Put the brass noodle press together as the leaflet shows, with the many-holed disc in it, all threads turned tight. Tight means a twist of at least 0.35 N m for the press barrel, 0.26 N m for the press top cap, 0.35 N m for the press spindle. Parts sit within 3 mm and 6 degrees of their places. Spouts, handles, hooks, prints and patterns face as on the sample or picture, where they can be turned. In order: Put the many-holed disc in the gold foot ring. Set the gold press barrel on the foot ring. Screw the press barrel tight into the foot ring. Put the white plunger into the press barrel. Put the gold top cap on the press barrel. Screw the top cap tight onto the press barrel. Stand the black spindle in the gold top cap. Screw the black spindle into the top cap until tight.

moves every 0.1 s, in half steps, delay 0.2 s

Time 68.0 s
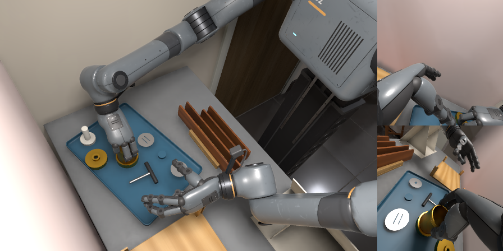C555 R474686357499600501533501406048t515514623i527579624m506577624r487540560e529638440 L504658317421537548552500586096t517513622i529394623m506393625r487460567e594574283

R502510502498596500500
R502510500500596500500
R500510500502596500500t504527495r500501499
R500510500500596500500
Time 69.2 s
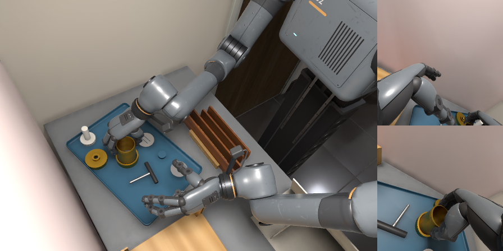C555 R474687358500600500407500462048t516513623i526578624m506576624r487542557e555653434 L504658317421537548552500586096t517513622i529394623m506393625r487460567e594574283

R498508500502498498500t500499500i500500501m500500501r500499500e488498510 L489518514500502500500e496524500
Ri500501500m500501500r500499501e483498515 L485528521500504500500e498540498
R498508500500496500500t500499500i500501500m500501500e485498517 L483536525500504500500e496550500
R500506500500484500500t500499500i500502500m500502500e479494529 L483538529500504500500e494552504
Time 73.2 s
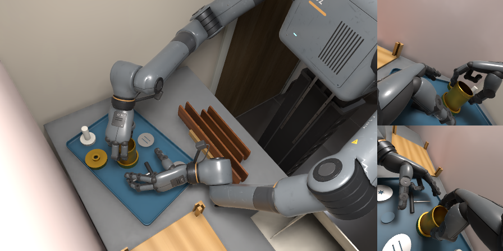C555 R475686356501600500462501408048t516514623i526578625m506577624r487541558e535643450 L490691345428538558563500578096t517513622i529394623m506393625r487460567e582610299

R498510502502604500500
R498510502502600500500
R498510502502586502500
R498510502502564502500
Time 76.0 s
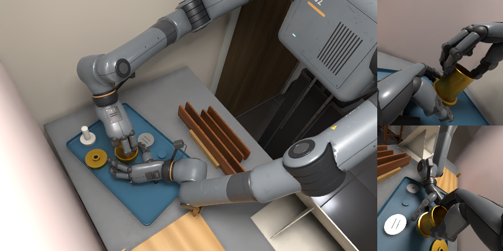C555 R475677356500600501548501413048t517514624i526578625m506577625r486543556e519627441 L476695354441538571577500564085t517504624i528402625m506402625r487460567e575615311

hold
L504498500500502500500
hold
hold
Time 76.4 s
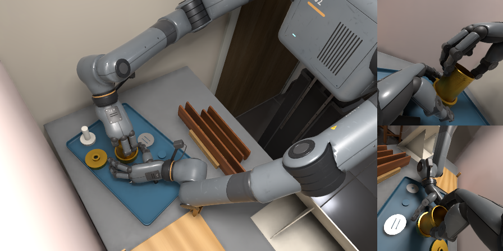C555 R475677356500600501548501412048t517514624i526578625m506577625r486543556e519627440 L476695354441538572577500563085t517504624i528402625m506402625r487460567e575615311

hold
L500496502t500495500i500504499m500506500
L500494502500498502500t500489500i499509499m500511500
L502494502t500489500i499510500m500512500
L502498502500498500500t500489500i499512500m500512500
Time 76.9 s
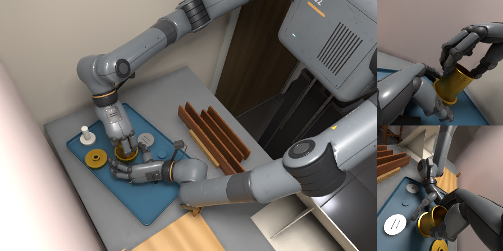C555 R475677356500600501548501412048t517514624i526578625m506577625r486543556e519627441 L476695355442538572578500563082t517503624i528404625m506404625r487460567e574615311

L500498500t500498500i500501500m500500499r500500499
Lt501482500i500506500m500506499r500500497
Rt502527494 L502498500t502465496i499514500m500513498
Lt503459493i499519499m500518497r500500497
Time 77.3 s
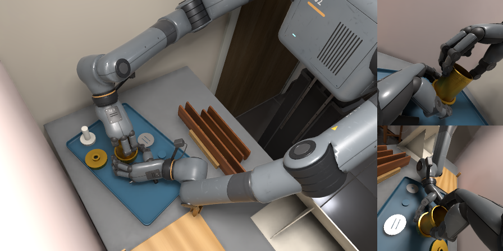C555 R475677356500600501548501412048t517514624i526578625m506577625r486543556e519627441 L476695355441538571577500564065t517495624i527413625m506414625r487460567e575615311

Lr500500497
R502496502500498500500 Lt504459490i498524497m500522495r500500497
Lr500500497
Lt505460490r500500497
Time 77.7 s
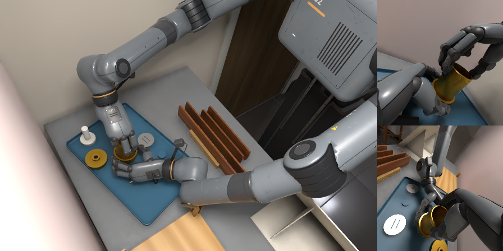C555 R475677356500600501548500412048t517514624i526578625m506577625r486543556e519627441 L476695355441537571577500564061t516491624i527412625m506414624r487460563e575615311

R500496500500502500500t502531493i499484497m500485495 Lm500518496
R500496500500514502500t502534492i499482497m500483495 Lm500517496r500499497
R502496502500526502500t502535491i499482496 Lt505462492i498523498m500516497
R502496502500532502500m500483495 Lt505466493i498522498m500515497
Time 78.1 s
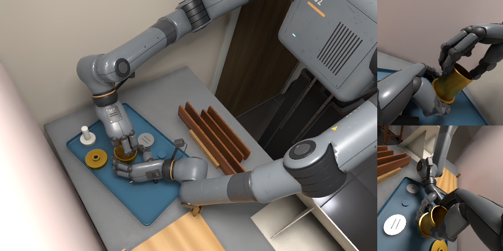C555 R475677356501600500548500413048t517513624i526578625m506577624r486543556e519627441 L476695355441537571577500564059t515490624i527413625m506417624r487460559e575615311

R500496502500532500500t504535491 Lt505469495i498519499m500513498r500499499
R500498502502532500500 Lt504472496i499517499m500512498
R502498500502532500500 Lt503473496m500511498r500499499
R502498500500530502500 Lt503472496i498518499
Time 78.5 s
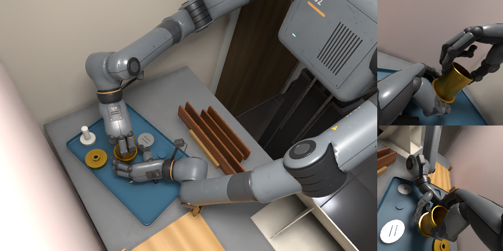C555 R475677356500600500529500404047t515513624i526578625m506577624r486543556e522631446 L476695355441537571577500564060t517491624i527412625m506417624r487458557e575615311

R502496502500530502500 Lt503468494i498520498m500513497
R502496502502532500500 Lt504462492i498523498m500516496
R500498502502532500500 Lt504460491i498524498m500517496
R500498502502532500500e522520505
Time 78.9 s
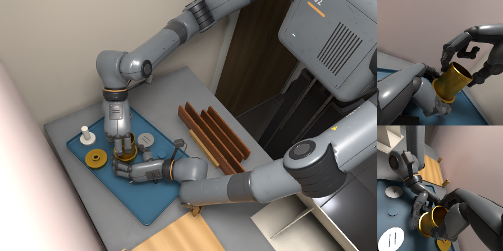C555 R475677356500600500502500400047t516513624i526578625m506577624r486543556e526635451 L476695355441537571577500564060t517491624i527412625m506417624r486457556e575615311

R502498500502532500500 Li498524497
R502498500502532502500
R500496502502530502500
R502496502502530500500 Lt504463492i498522498m500515497
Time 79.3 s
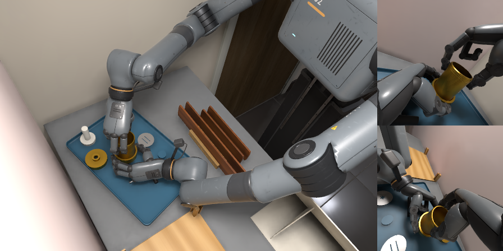C555 R475677356500600500477500403047t516513624i526578625m506577624r486543556e531640452 L476695355441537571577500564059t517491624i527413625m506417624r486457556e575615311

R502498502502532500500 Lt504465493i498521498m500514497
R500498502502532500500 Lt503466494i498520499m500513498
R500496502502532500500t506536491i499483497 Lt503467494
R502496502502532500500 Lt503468494m500513497
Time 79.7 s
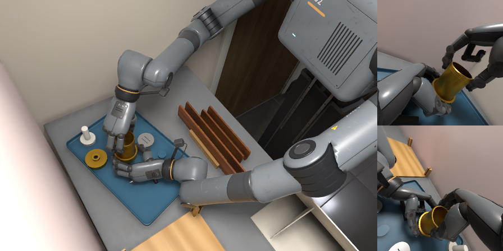C555 R475677356500600500458500409047t515513624i526578625m506577624r486543556e534642452 L476695355441537572577499564059t517491624i527413625m506417624r486457556e575615311

R502496502502532500500 Lt503466494i498521498m500514497
R502498500502534500500t509536491 Lt503465493i498522498m500515497
R500496502502532500500 Lt504463492m500516496
R500496502502526500500 Li498523497
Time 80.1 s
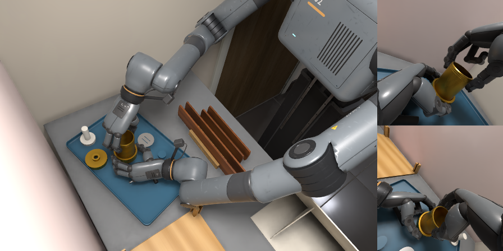C555 R475677357500600499436499423047t512514623i526577624m506577624r486543556e539646449 L476695355442538572578499563059t517491624i527412625m506417625r486457556e574614311

R502496500500500500500t513536491m500482494 L502498500500500500500t505462492
R502496500
hold
hold
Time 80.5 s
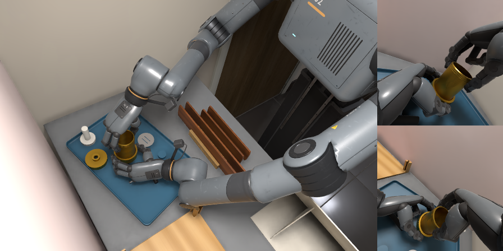C555 R475677356499600499430499429047t511513623i526577625m506577624r486543556e540647449 L476695355443538573579498562059t516490624i527412625m506417625r486457556e574614311

Rt512536491
Lt505465493i498523498
Lt502483499i499511500m500507499
R500496502504504498500t513536491 L500500500t500501500i500499500m500500501
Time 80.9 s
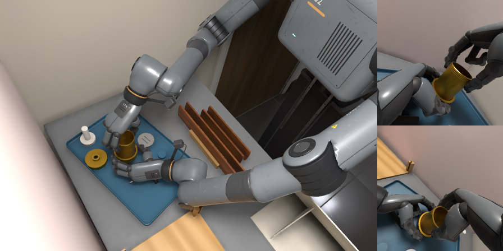C555 R475677357499600499431499427047t513513624i526577625m506577624r486543556e539646449 L476694355444538573579498561059t516490624i527412625m506417625r486457556e574613311

L502500498m500499500
L504500494498494502500t500501500i500498500m500499500
R502502498t504537490m499485496 L508500488t501501500i500498500m500498499
R504508498t501537490 L511500484498496504500t501502500i500497500m500497499
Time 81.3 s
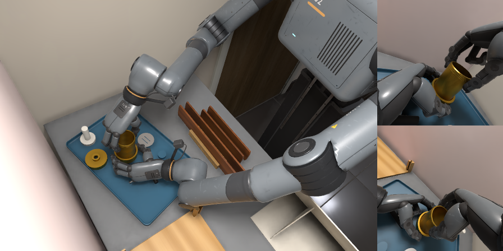C555 R474677357500600500431500428047t522513624i526578625m506575624r486543556e539646448 L476695355443538573578499562063t515493623i527410625m506415625r486457556e574614310

R504520500 L509498486498496504500t501510500i501492500m500491499r500501504
R502532502t499536491i498481497m500485495 L506498492t501514499i501491500m500486499r500503506
R500530500 L506500496m500490500r500502508
R502524500 Lt501503500i500499500m500497500
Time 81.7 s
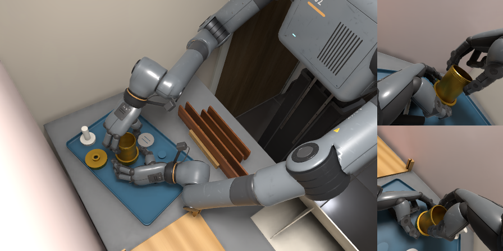C555 R475681357500600501430501429047t523513624i526579625m506576624r486543556e540647448 L478695352440538571577501564078t516500624i528403625m506408624r487458558e576614308

R502520500t500535490 Lt500498501i500502500r500500504
R502510498 Li500503500
R502504500
Lt500499500r500500501
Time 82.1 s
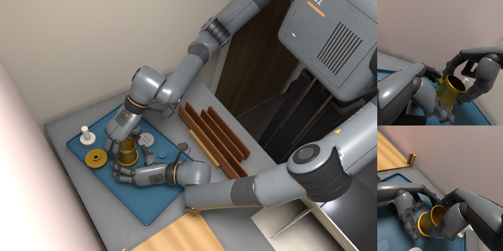C555 R474686357500600500430500429047t520514624i526578625m506576624r486543556e541647448 L478695352440538571576501564087t517505624i528401625m506402624r487460565e576614308

Rt501535491i499482496
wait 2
L500500500
hold
Rt500535491 L498502500
hold
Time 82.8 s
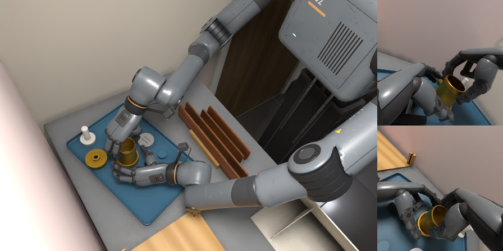C555 R475687357500600500430500429047t519514624i526578625m506577624r486543556e541648448 L478695352440538571576501564085t517504624i528403625m506402624r487460567e576614308

hold
R500496500
hold
R498498500
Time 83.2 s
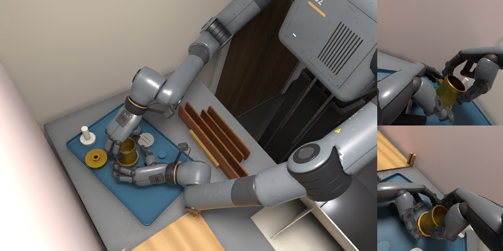C555 R475687357500600501430501429047t517514623i526578625m506577624r486543556e541648448 L478695352440538571576501564085t517504624i528403625m506402624r487460567e576615309

hold
hold
R500496500
hold
hold
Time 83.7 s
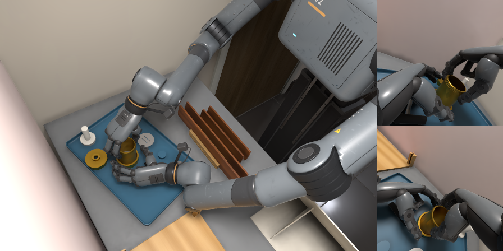C555 R475687357500600501430501429047t516514623i526578625m506577624r486543556e541648448 L478695352440538571576501564085t517504624i528403625m506402624r487460567e576614309

hold
R500504500t502523496i499488499m500488497 L498500502t500497500i500504500m500504500
R500506500t500506500i500497500m500497500 L494500506t500495500i500505500m500505500
R500506500500498500500t500499500i500501500m500501500 L492502512502502500500i500504500m500505500
R500502500t500499500i500502500m500501500 L487502516t500496500i500504500m500505500
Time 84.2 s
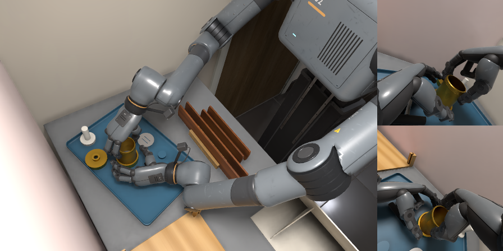C555 R475687357500600500430500429048t516513623i526578625m506577625r486543556e541648448 L478695352440538570576501564080t517502624i528405625m506405624r487460567e576615309

R502484500t500499500i500502500m500502500 L490502512i500501500m500502500
R498462502500504500500i500502500m500502500 L494502506t500484500i499508500m500508499r500500498
R480444509500522500500 L498500502t500498500i500501500m500502500r500499500
R459442519500540500500t502504500i500498500m500498500r500497511 Lt500486500i499508500m500508500r500500499
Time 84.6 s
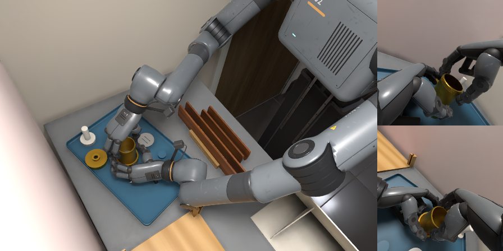C555 R475684357500600500430500428053t515510624i527581625m506580625r486543556e541647448 L475695354441537571577500564071t517497624i528409625m506410624r487460567e575616311

R441468526500558500500t502513499i499493500m500494499r500498509 Lt500505500i500498500m500497501r500500501
R427500531502570500500t502523497i499489499m500489498r500499504 Lt500506499
R421516533502574500500t500499500i500501500m500502500r500500503 Lt500509499
R419516535500576502500 Lt500503500
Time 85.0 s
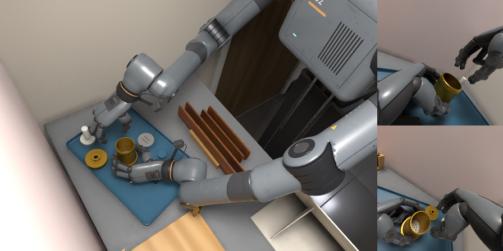C555 R463676362501600500407501463035t517523623i526575625m506574624r487540564e539646441 L475695355441537571577501564065t517494624i527412625m506412625r487460566e575616312

R421516535500576504500
R427516535502572504500 Lt500499500
R445512526502554502500e470464459 Lt500499500
R465508517502534502500e473470479
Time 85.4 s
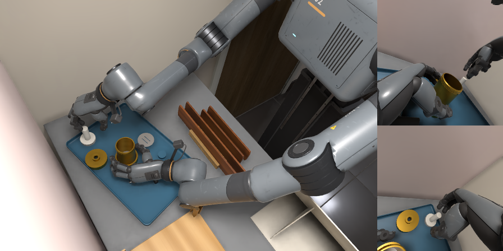C555 R447679369500600500401500512048t517515623i526579625m506579625r487540567e536643432 L475695355441537571577501564069t517497624i527411625m506411625r487460567e575616312

R482502511502516502500e484484493
R496500504
hold
R502500500500500500500
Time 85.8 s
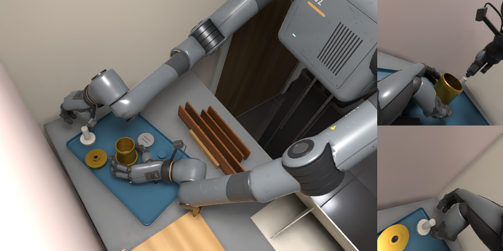C555 R441681372500600500406500533048t517514623i526579625m506579625r487540567e530637426 L475696355441537571577501564069t517496624i527411625m506411625r487460567e575616312

R500502498t500503500i500497500m500497500 L500500500500502498500t500498500i500502500m500503500
R500510498t500505500i500495500m500495500 L498498502t500492500i499507500m500508500
R502516498t500505500i499495500m500495500 Lt500489500i499511500m500512500
R504526500t500504500i499495500m500495500 L498498502t500489500i499511500m500512500
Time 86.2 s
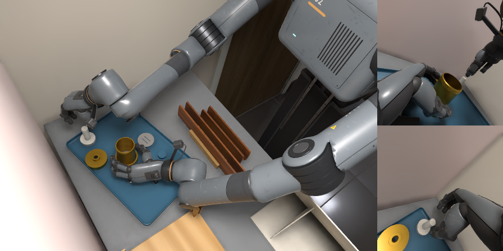C555 R441681372500600500406500533046t517516623i526578625m506578625r487540567e530637426 L475695355442538572578500563066t517495624i527412625m506412625r487460567e574616312

R504534498498500500500t500504500 Lt500499500i500500499m500501500
R504530498t501509499i500495499m500496499r500500499 Lt501483498i500504499m500506498r500500498
R502518500t500501500i500499500m500499500r500501500e496498506 Lt503467493i499512498m500513495r500500497
Rt500499500r500501500e494496508 Lt504460489i499517497m500518494r500500497
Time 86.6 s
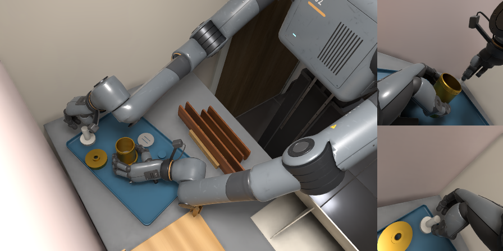C555 R442687372500600500406500534034t517521623i526572625m506572624r487540567e531637425 L475695355442538572578500563053t516490624i527420624m506420625r487460566e574615312

R498500502r500500501 Lt504462490i499517497r500500497
Rr500499500 Lt505459487i498522495m500523493r500500497
Lr500500497
Rt500502500i500496500m500497500 Lr500500497
